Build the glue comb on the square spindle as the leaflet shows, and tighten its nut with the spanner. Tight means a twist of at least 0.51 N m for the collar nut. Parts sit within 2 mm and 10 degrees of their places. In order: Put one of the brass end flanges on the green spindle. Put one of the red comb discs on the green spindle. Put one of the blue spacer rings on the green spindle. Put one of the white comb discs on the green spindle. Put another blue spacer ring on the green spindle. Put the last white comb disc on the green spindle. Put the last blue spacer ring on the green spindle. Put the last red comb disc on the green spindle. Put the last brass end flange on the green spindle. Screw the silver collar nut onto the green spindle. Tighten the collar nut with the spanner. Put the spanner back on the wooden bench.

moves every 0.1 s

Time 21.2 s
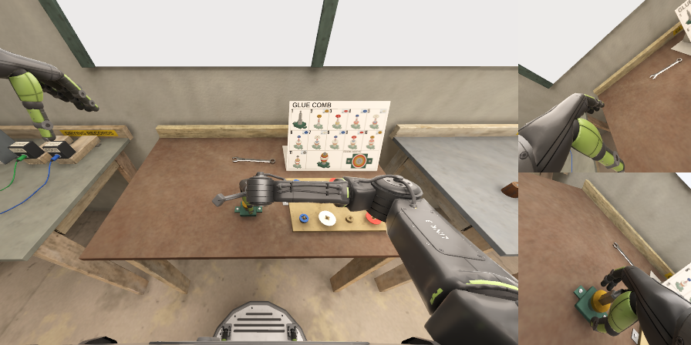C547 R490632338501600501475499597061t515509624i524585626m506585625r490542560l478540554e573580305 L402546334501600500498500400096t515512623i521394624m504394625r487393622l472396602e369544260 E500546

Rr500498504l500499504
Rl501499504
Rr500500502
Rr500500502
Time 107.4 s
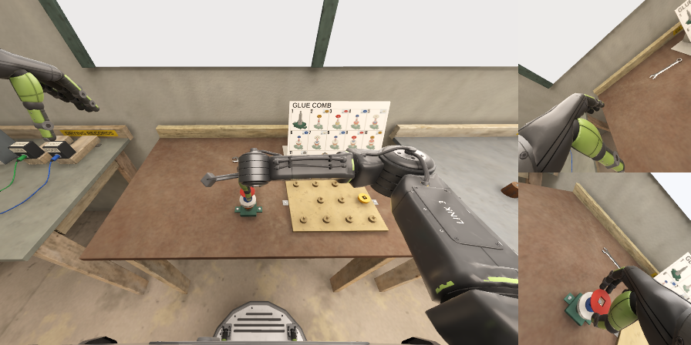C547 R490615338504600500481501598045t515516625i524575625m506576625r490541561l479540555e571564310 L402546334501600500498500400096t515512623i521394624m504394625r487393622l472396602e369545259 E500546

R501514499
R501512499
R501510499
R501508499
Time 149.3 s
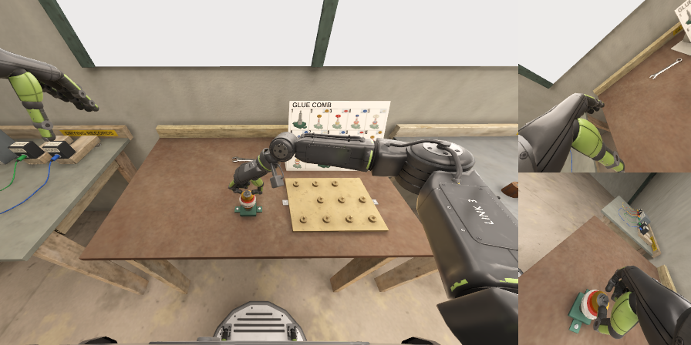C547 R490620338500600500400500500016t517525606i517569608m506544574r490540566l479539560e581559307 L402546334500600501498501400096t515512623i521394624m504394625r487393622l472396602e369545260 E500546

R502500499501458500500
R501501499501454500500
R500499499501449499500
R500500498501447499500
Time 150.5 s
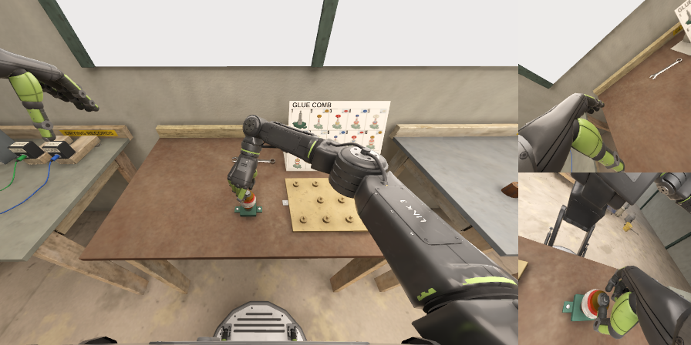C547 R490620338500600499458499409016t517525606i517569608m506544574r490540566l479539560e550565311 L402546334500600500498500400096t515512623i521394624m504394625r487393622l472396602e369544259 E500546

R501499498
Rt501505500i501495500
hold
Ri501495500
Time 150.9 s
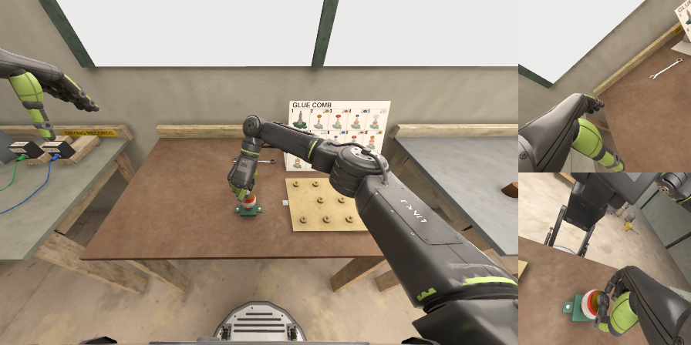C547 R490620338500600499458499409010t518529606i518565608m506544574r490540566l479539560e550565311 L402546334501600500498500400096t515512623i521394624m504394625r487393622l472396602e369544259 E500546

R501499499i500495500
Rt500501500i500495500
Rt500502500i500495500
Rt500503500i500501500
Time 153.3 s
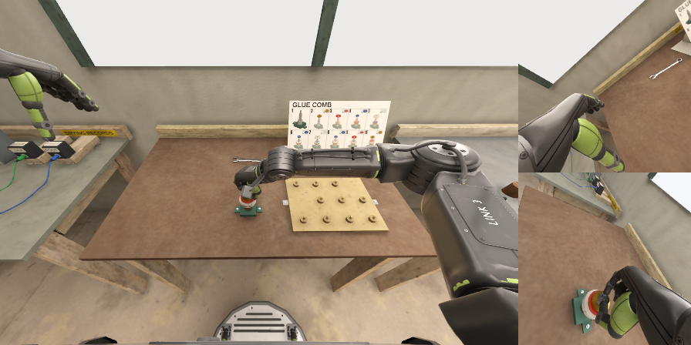C547 R490620338500600499430501571005t518533606i518561609m506545563r490542556l478542551e583558306 L402545334500600500498500400096t515512623i521394624m504394625r487393622l472396602e369544259 E500546

R501499498500544500500
R501499498500549500500
R501499498500553500500
R501499499500555500500
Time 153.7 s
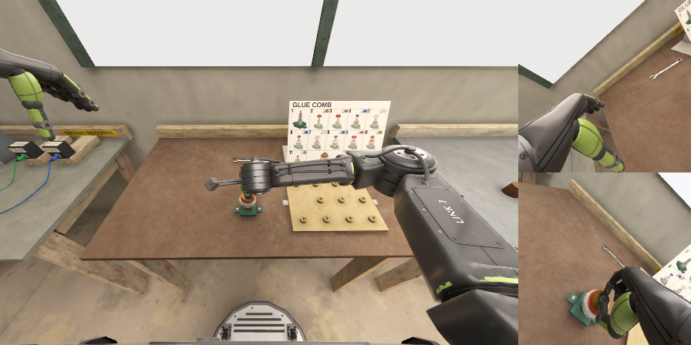C547 R490620338500600500496500600005t518533606i518561609m506545563r490542556l478542551e571563309 L402545334500600500498500400096t515512623i521394624m504394625r487393622l472396602e369544259 E500546

R501499499499555500500e449512505
R501500499499555500500e449503503
R501500498499555499500e448488502
R501500499499555499500e451488499
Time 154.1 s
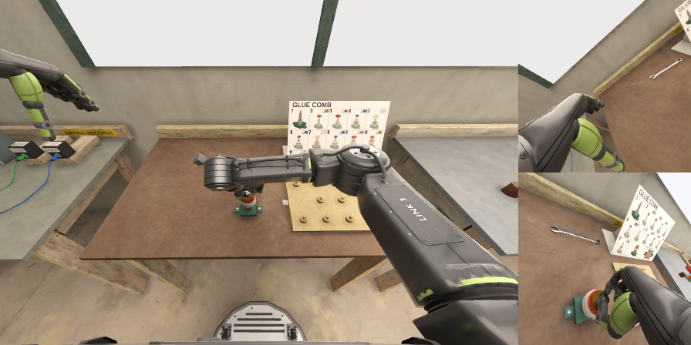C547 R491620338500600500570500571005t518533606i518561609m506545563r490542556l478542551e551564312 L402545334500600500498500400096t515512623i521394624m504394625r487393622l472396602e369544260 E500546

R501500499499555500500e456491496
R501500499499554500500e461487494
R501500499499546500500e468485494
R501499499499526500500
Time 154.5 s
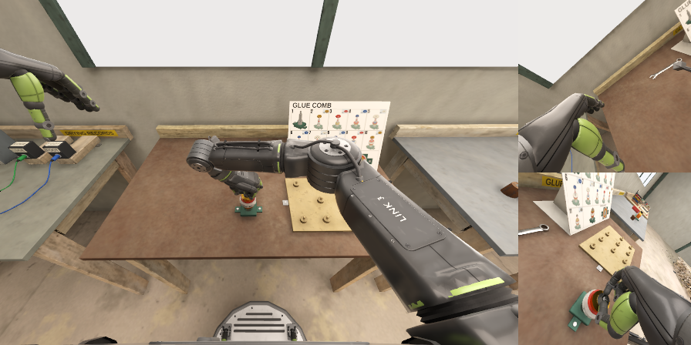C547 R491620339500600500600500508005t518533606i518561609m506545563r490542556l478542551e535559310 L402546334500600500498500400096t515512623i521394624m504394625r487393622l472396602e369544260 E500546

hold
hold
R501499499500500500500
hold
hold
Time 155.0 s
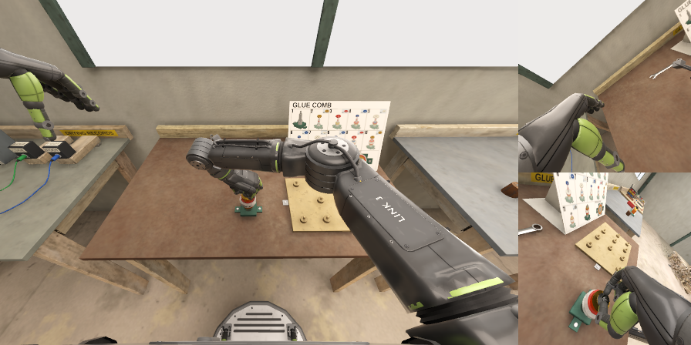C547 R491620339500600500600500505005t518533606i518561609m506545563r490542556l478542551e534558310 L402546334500600500498500400096t515512623i521394624m504394625r487393622l472396602e369544260 E500546

R501501499500499500500t501503499i501494497
R502502499500496500500t500501500i500499500
R502502498500484500500t500498500i500502500
R501501499500471500500t500496500i500504500e515501503
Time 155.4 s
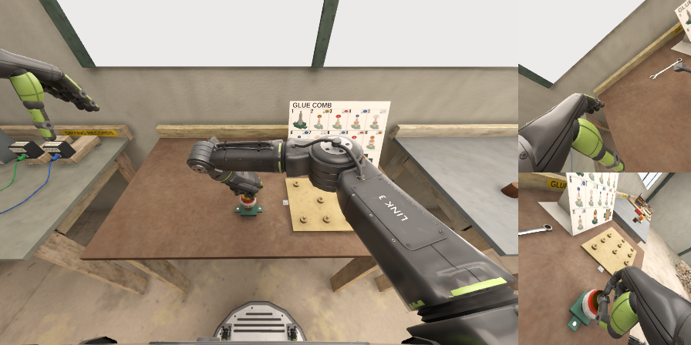C547 R491621338500600501598500522007t518532606i518562609m506545563r490542556l478542551e536558310 L402546334501600500498500400096t515512623i521394624m504394625r487393622l472396602e369544260 E500546

R501500499500459500500t499492501i499509500m500500502r500499502l500499501e522503505
R501499498500451500500i499508499m500499506r501497503l501498504e531504505
R501499497501448500500i499504499m500498507r500499505l500499503
R500496499501448500500m500499507r500500504l501498505
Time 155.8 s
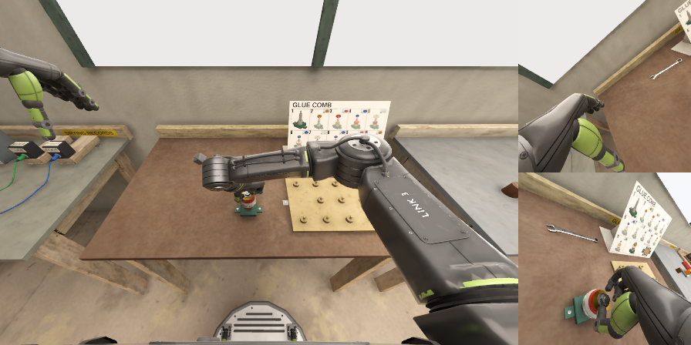C547 R491621338500600500559500581017t517524607i517570608m506543569r490540560l478541554e549558312 L402545334500600501498501400096t515512623i521394624m504394625r487393622l472396602e369544260 E500546

R501499498501447499500m500500505r500500503l500500503
R501498499501447500500m500501504r500501504l500500503
R501498499501448500500l500500502
R501498499500448500500r500500502
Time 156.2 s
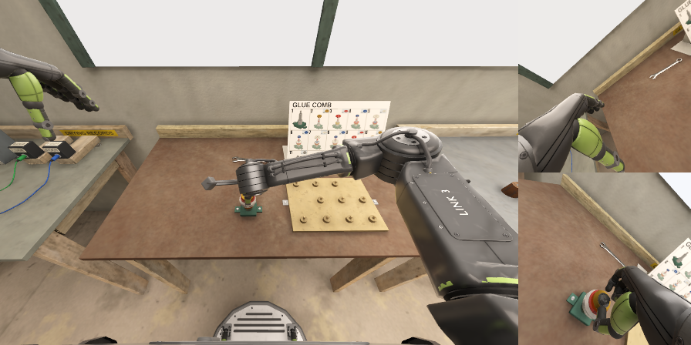C547 R490621338501600500483500599018t517524607i517570608m506544574r490541564l478540558e568554311 L402545334501600500498500400096t515512623i521394624m504394625r487393622l472396602e369544259 E500546

R501498498500448500500r500500502l501500501e537492491
R501498499501449500500r500499501l501500501
R501498499501457501500
R501499500500465501500l500499501
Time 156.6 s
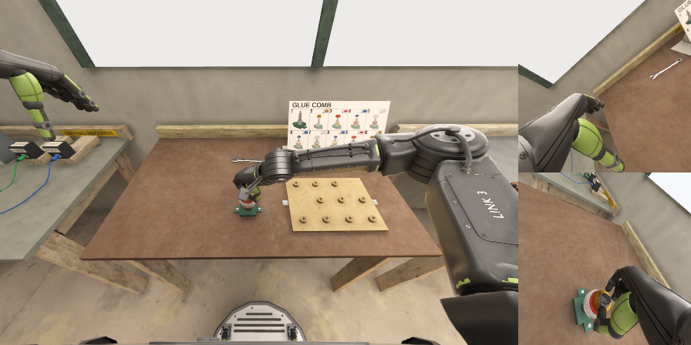C547 R490621337501600500424500564018t517524607i517570608m506544574r490540566l479540559e580551307 L402546334500600500498500400096t515512623i521394624m504394625r487393622l472396602e368544259 E500546

R501499501500468500500
R501498501500469500500
R501498501500470500500
R501499500501470500500e499526501
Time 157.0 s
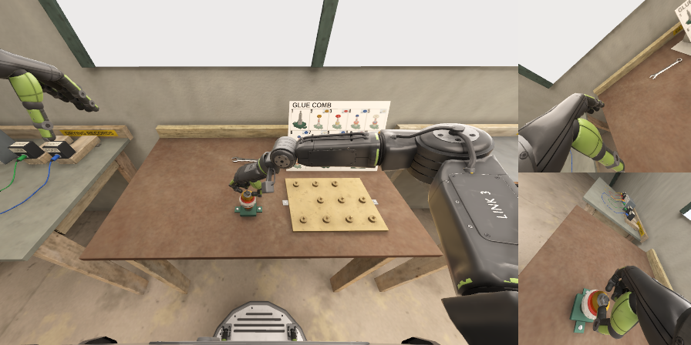C547 R490620338501600500403501524018t517524607i517570608m506544574r490540566l478539560e582550307 L402546334501600500498500400096t515512623i521394624m504394625r487393622l472396602e369544259 E500546

R501499499501468500500e497541500
R502500499500463500500e486547501
R502500499500458500500
R502501499501453500500
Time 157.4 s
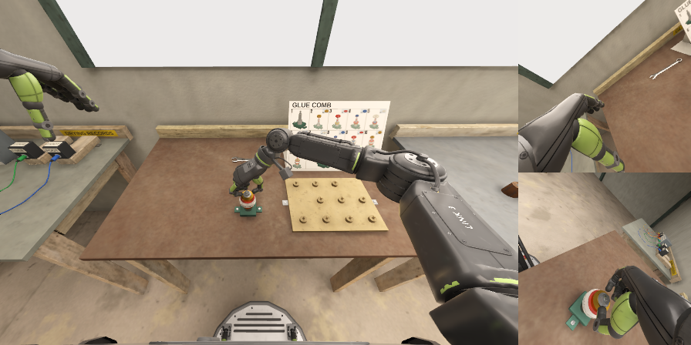C547 R490621338500600499406500467018t517524607i517570608m506544574r490540566l478539560e576567308 L402546334500600500498500400096t515512623i521394624m504394625r487393622l472396602e368544259 E500546

R501499499501449500500
R500500498501447499500
R500500498501448499500e440489505
R501498498501465499500
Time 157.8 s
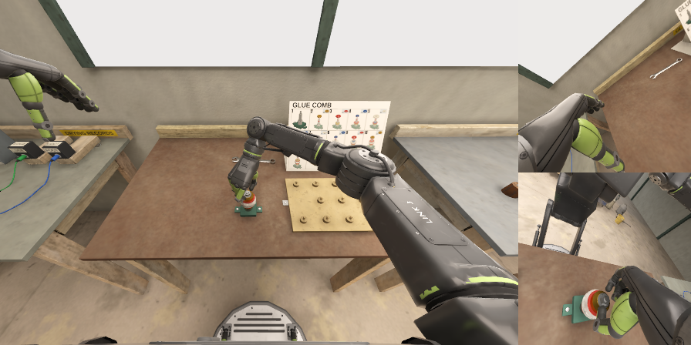C547 R490621338499600499453499412018t517524607i517570608m506544574r490540566l478539560e555567311 L402546333500600500498500400096t515512623i521394624m504394625r487393622l472396602e369544259 E500546

R502498499501486499500
hold
hold
hold
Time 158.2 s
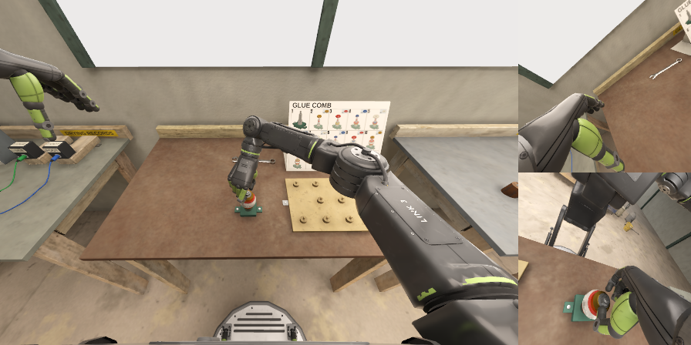C547 R490620338500600500458500409018t517524607i517570608m506544574r490540566l478539560e550565311 L402546334500600500498500400096t515512623i521394624m504394625r487393622l472396602e369544259 E500546

R501499499500500500500
Rt500505500i500495500
hold
Ri500495500
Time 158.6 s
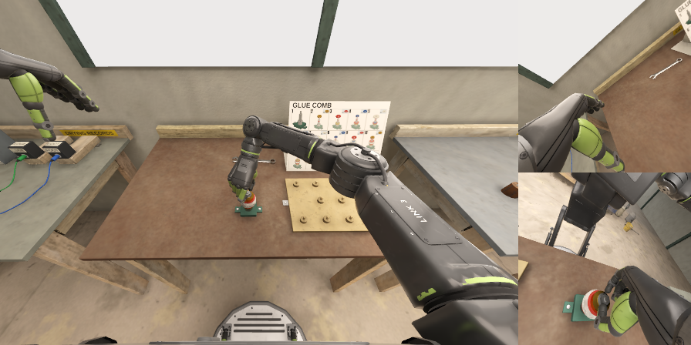C547 R491620338500600500458500409011t517528607i517565608m506544574r490540566l478539560e551565311 L402546334501600500498500400096t515512623i521394624m504394625r487393622l472396602e369544259 E500546

Ri501495500
Rt500501500i500495500
Rt501502500i501495500
Rt501503500i501495500
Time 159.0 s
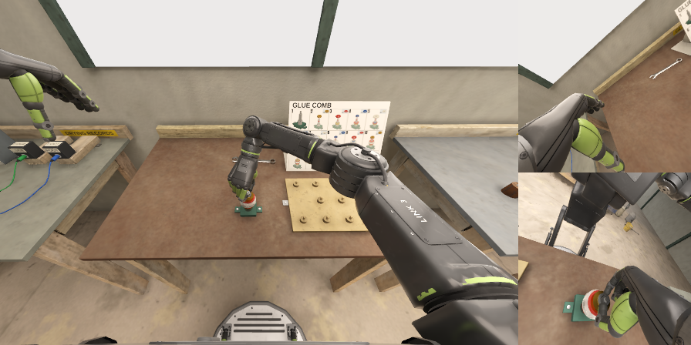C547 R491620338500600500458500409007t518531607i518560608m506544574r490540566l478539560e551565311 L402546334500600500498500400096t515512623i521394624m504394625r487393622l472396602e369544259 E500546

Rt500504500i500500499
Rt500500499i500498499
Rt500502498i500496498m500500499r500500499l501500499
R501499499t500505497i501493497m500500497r500500497l501500497
Ri502492496
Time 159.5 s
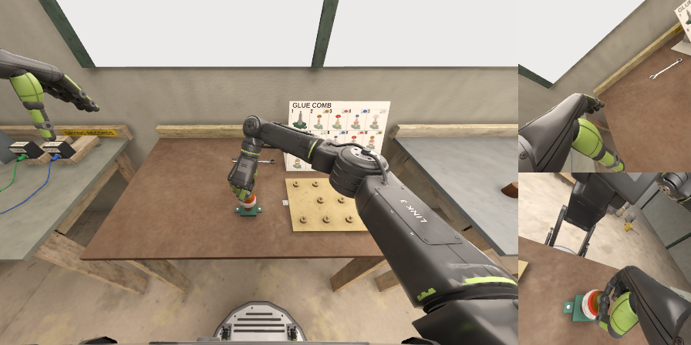C547 R491620338500600500458500409005t518532606i518560608m507544572r490540564l479539558e550565311 L402546334500600500498500400096t515512623i521394624m504394625r487393622l472396602e369544259 E500546

R501499500500503500500t501506497i502491496m500500497r500500497l501500497
R501499500500510500500m500500497r500500497l501501497
R502499500500522500500m500500497
R502499501500538500500m500500497r500500497l500500498e542503497
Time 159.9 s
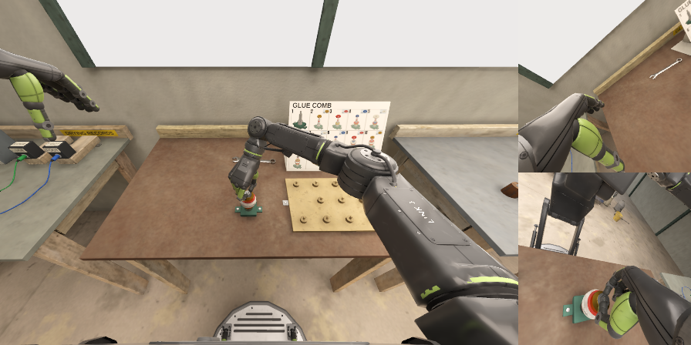C547 R491620338501600500438500421005t518533606i519560608m507544568r490540560l479540555e556566311 L402546334501600500498501400096t515512623i521394624m504394625r487393622l472396602e369544259 E500546

R502499501500550501500m500500497l500500498
R502498501500554501500t500505498m500500497r500501497l500500498e552497492
R502498500500553501500e544486492
R502498500500546501500m500500497l500501499e531479494
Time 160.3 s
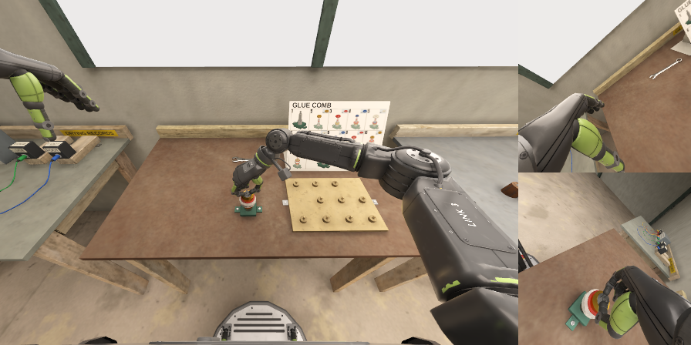C547 R490621338501600500401501486005t518533606i519560609m507544565r490541557l479540552e576564308 L402546334501600500498501400096t515512623i521394624m504394625r487393622l472396602e369544260 E500546

R502498500500539501500
R501498500500537501500m500501498r500501499l500501499
R501498499500534501500
R502499498500532501500e504495499 Le500501500
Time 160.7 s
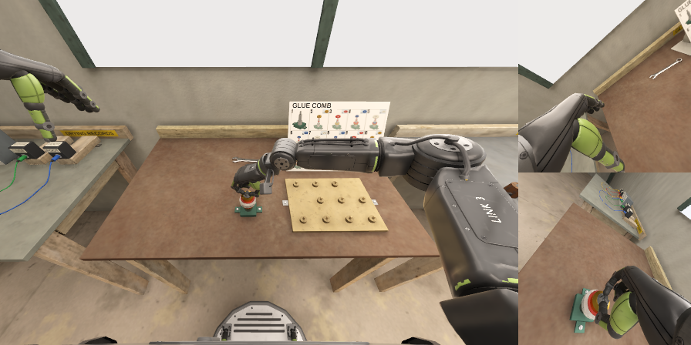C547 R490621338501600500408501538005t518533606i519560609m507545563r490541556l478541551e583555307 L402546334501600500498500400096t515512623i521394624m504394625r487393622l472396602e369544259 E500546

R502499498499532501500i501491495r499502499l500501499e501513499
R501499498499536501500
R501499499500540501500
R501499499500544501500
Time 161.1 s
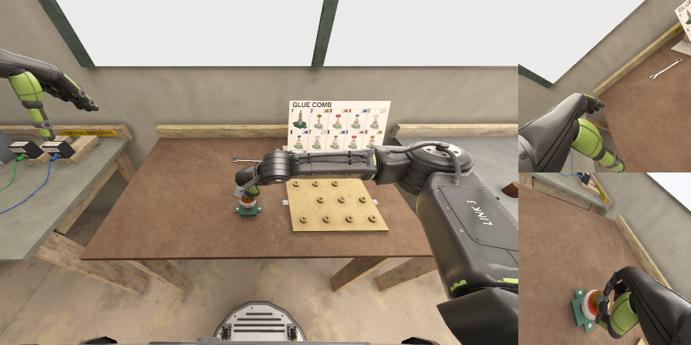C547 R490620338500600500442500581005t518533606i518560609m507545562r490543556l478542551e581559307 L402545334500600500498500400096t515512623i521394624m504394625r487393622l472396602e369544259 E500546

R501499499499549501500
R501500499499553500500
R501500499499555500500
R501500499499555500500e450511505
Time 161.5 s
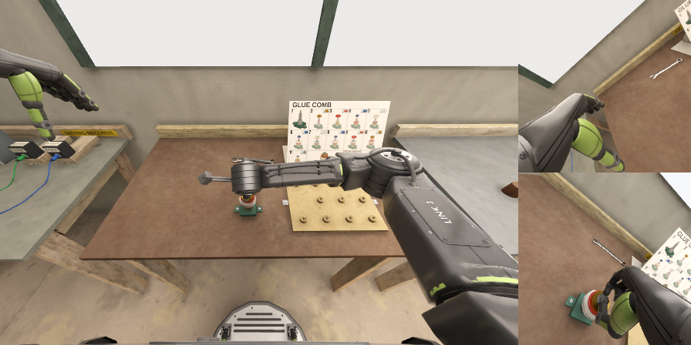C547 R490620339500600500517500599005t518532607i518560609m507545562r490543556l478542551e566565310 L402545334500600500498501400096t515512623i521394624m504394625r487393622l472396602e369544259 E500546

R501501499499554500500e450503503
R501501498499554500500e449488502
R501501499499555500500e453488499
R501501499499555500500e456492496
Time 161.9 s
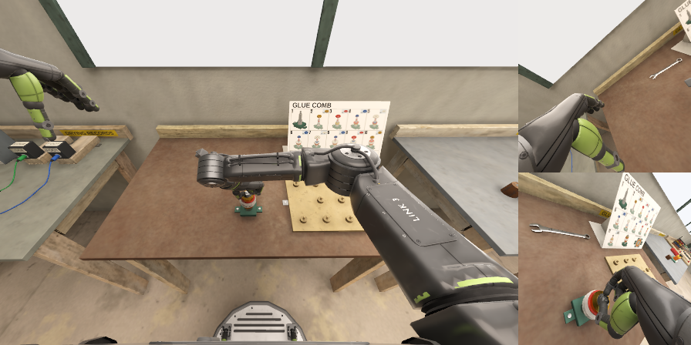C547 R491620339500600501583500555005t518532606i518560609m507545562r490543556l478542551e546563312 L402546334500600501498501400096t515512623i521394624m504394625r487393622l472396602e369544260 E500546

R501502499499555500500e460487494
R501501499499545500500e469485494
R501501499499525501500
R501501499499508501500
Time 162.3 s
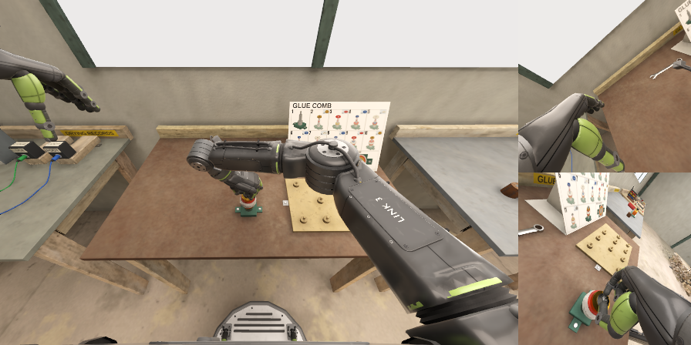C547 R491620339500600501600499506005t518532606i518560609m507545562r490543556l478542551e535559310 L402546334501600501498501400096t515512623i521394624m504394625r487393622l472396602e369544259 E500546

hold
hold
Rt500503499i501494497
R501502499499496501500t500501500i500499500
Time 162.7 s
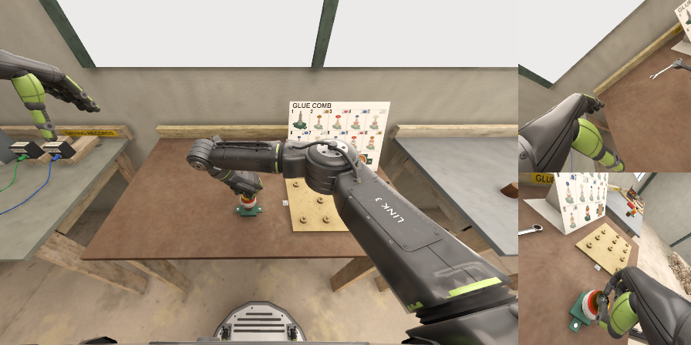C547 R491620339501600501600499506005t518532607i518560609m507545562r490543556l478542551e534559310 L402546334500600500498500400096t515512623i521394624m504394625r487393622l472396602e369544259 E500546

R500502499499483500500t500498500i500502500
R500502499500470500500t500496500i500504500e515499503
R501501499500458501500t499492500i499509499m500499502r500499501l500499501e526503505
R501499498500451501500t500494501i499509499m500499506r500499502e533503505
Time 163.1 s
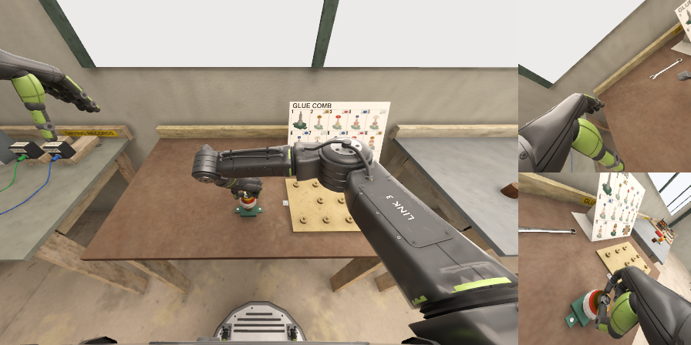C547 R491622339500600500585500553015t517526606i518567608m507544564r490542556l478541551e541560311 L402546334501600500498500400096t515512623i521394624m504394625r487393622l472396602e369544259 E500546

R500498498501448500500t500497500i499505499r500498506l500499504 Le500504501
R500498498501448500500m500500506r500499504l501497505e538495503
R501499498501448499500i500499500m500500506l501499506
R501497499501447500500i500499500r500498503
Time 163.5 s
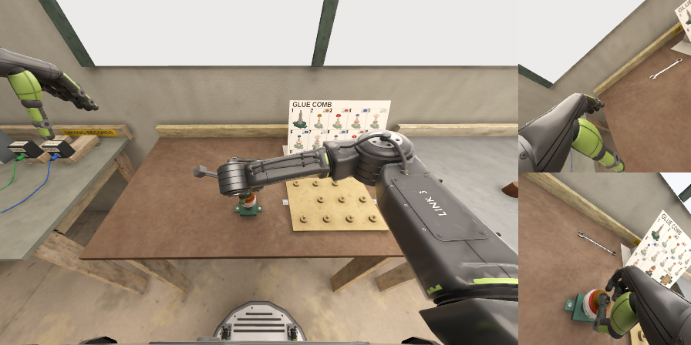C547 R490620338500600500522500598017t518525606i517570608m507544572r490541561l478539557e558557312 L402545334501600501498501400096t515512623i521394624m504394625r487393622l472396602e369544260 E500546

R501498499500447500500r500498503
R501498499500448500500m500500501r500499503l500500502e542490493
R501498499501449500500
R501499499501451500500r500501502
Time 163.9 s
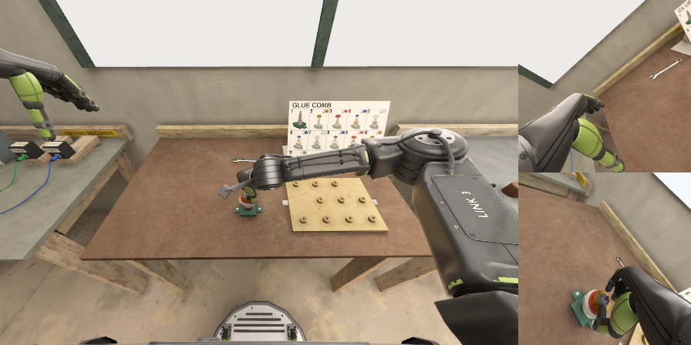C547 R490621338501600500447500585017t518525606i517569608m507544574r490539565l478539559e576553309 L402546334500600500498500400096t515512623i521394624m504394625r487393622l472396602e369544260 E500546

R501499499500457500500l501500500e519489494 Le500501500
R501499500500465501500
R501498501500469501500
R502499501500470500500
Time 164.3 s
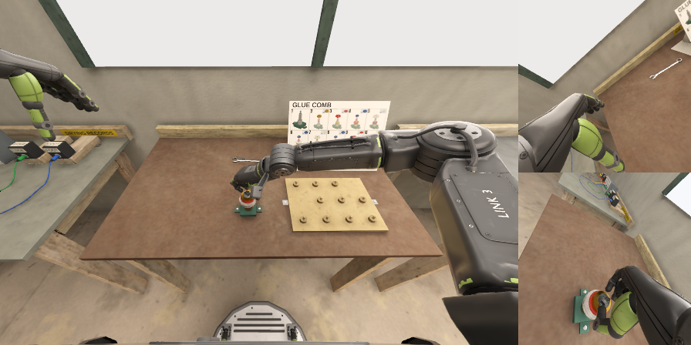C547 R490621338500600500411500546017t518525606i517569608m507544574r490540566l479539559e582549307 L402546334501600500498500400096t515512623i521394624m504394625r487393622l472396602e369545259 E500546

R502499501501470500500
R501499500501470500500e499524501
R501499499500469500500e495540501
R501499499500463500500e487546501
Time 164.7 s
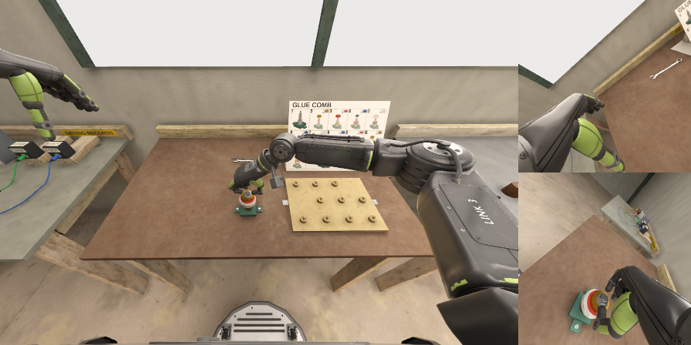C547 R490621338500600500400500501017t518525606i517569608m507544574r490540566l479539559e581558307 L402546334500600501498501400096t515512623i521394624m504394625r487393622l472396602e369545260 E500546

R502500499501457500500
R502501499501453499500
R501499499501449499500
R500499498501447499500
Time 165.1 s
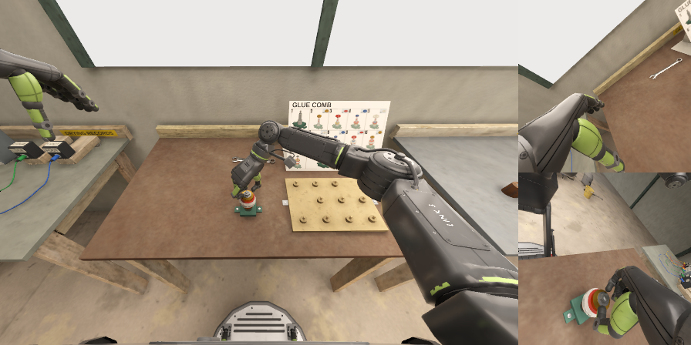C547 R490620338500600500424500435017t518525606i517569608m507544574r490540566l479539559e567568310 L402546334500600500498500400096t515512623i521394624m504394625r487393622l472396602e369545259 E500546

R500500498501448500500e441492505
R501499498500463500500
R502498499500484499500
hold
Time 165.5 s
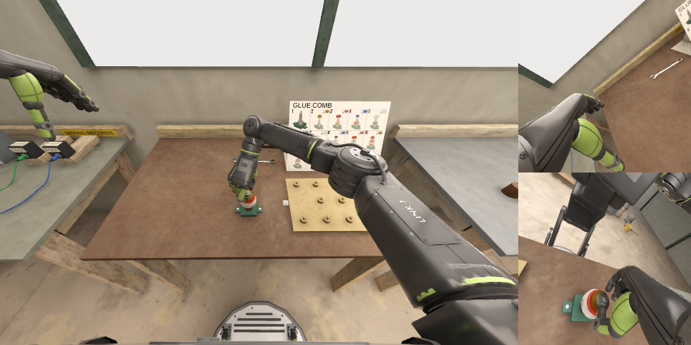C547 R491620338500600499459499409017t518525606i517569608m507544574r490540566l479539559e550566311 L402546334501600500498500400096t515512623i521394624m504394625r487393622l472396602e369545259 E500546

hold
hold
hold
hold
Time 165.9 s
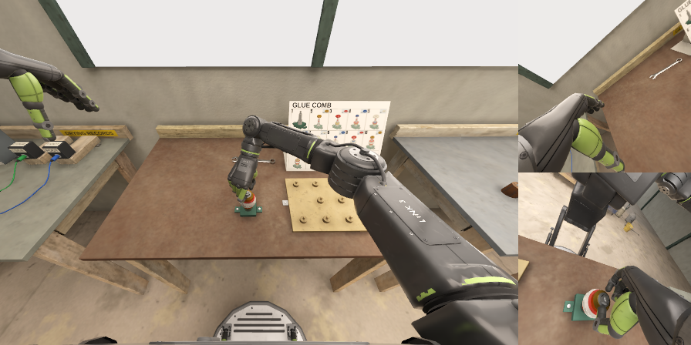C547 R490621338500600499458499409017t518525606i517569608m507544574r490540566l479539559e550565311 L402546334500600500498500400096t515512623i521394624m504394625r487393622l472396602e369545259 E500546

R500500499501500500500
hold
hold
Rt500502500i500498500
Rt500505500i500495500
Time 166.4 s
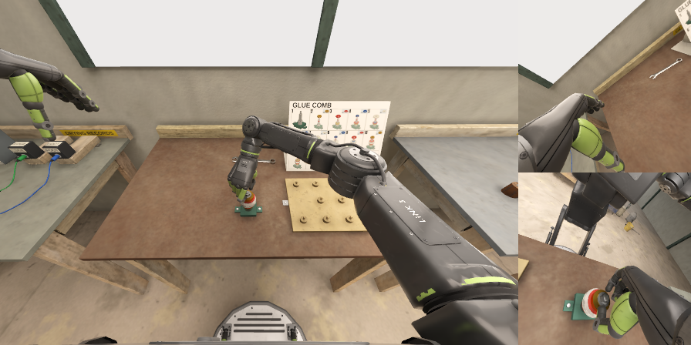C547 R490621338500600500459500409016t518525606i517569608m507544574r490540566l479539559e550566311 L402546334501600500498500400096t515512623i521394624m504394625r487393622l472396602e369545259 E500546

hold
Ri501495500
Rt500502500i501495500
Ri501495500
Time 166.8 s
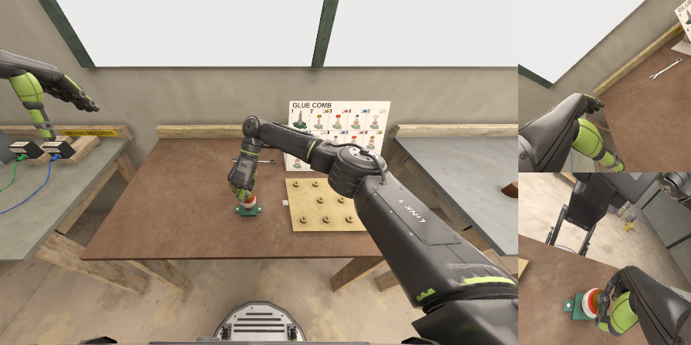C547 R490621338500600500458500409008t518530606i518563608m507544574r490540566l479539559e550566311 L402546334501600500498500400096t515512623i521394624m504394625r487393622l472396602e369545259 E500546

Rt500502500i499500500
Rt500503500i500501500
Rt500504500
Rt500504500
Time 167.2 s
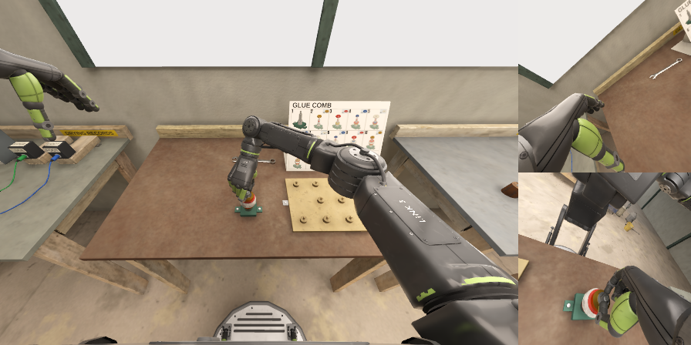C547 R490621338500600500458500409005t517533607i518563608m507544574r490540566l479539559e550566311 L402546334500600500498500400096t515512623i521394624m504394625r487393622l472396602e369545259 E500546

Rt500500499i500497499
Rt501502498i501494497m500500498r500500498l500500498
Rt501505497i501492496m500500497r500500497
R502499499500505500500m500500497r500500497l501500497
R503498499500513500500i501493497m500500497r500500497
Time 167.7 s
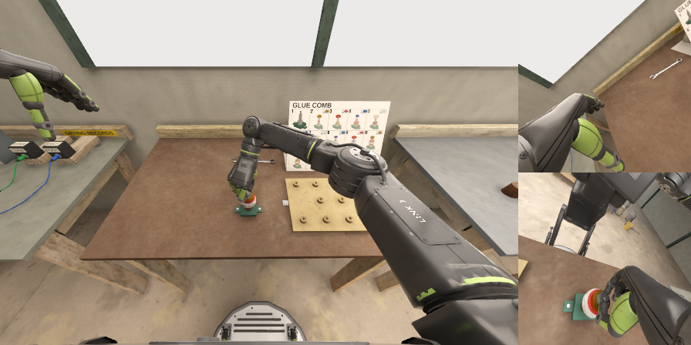C547 R490621338500600500456500410004t518533606i518562608m507544571r490540563l479540557e551566311 L402546334501600500498501400096t515512623i521394624m504394625r487393622l472396602e369545259 E500546

R503498499500528500500m500500497r500500497l501501498e533501499
R503498499500544501500m500500497r500500497l500500498
R503498499500553501500t501506497m500500497r500500497l500500498
R503498499500555501500e550494491
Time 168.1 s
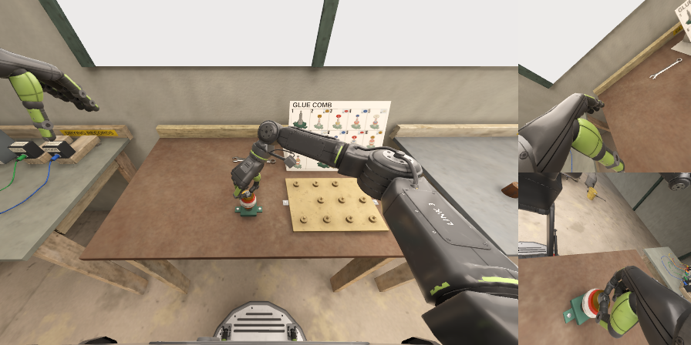C547 R491621338501600500414501449004t517534606i518562608m507544567r490540559l479540554e569567309 L402545334501600500498500400096t515512623i521394624m504394625r487393622l472396602e369544259 E500546

R502498499499550501500m500500497r500501498l500501498e539483492
R501498499500542502500
R501498499500538501500e518476496
R501498499500535501500t501505498i502492495m500501498r500501499l500501498
